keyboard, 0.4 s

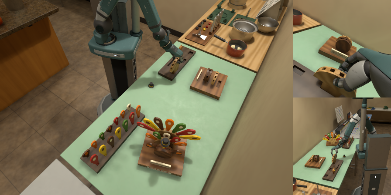R 214 792 924, 17 95 24, 81 0 -58, 13, tips 15 32 124, 21 60 125, 4 60 126. Base. Camera 920, 1 80 60, 100 -1 0

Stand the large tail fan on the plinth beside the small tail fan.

> r27 x13
